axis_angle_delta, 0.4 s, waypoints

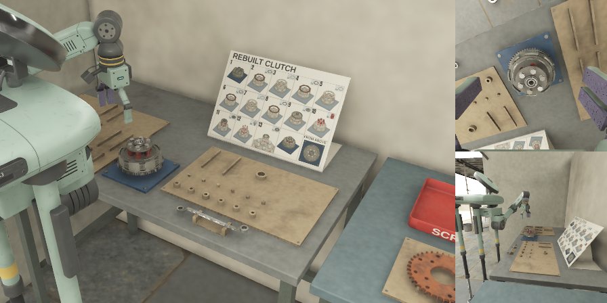R 491 112 210, 0 0 -100, 26 96 0, 120. Base. Camera -301 -855 856, 68 50 -53, 61 -79 3

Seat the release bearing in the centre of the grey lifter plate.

done
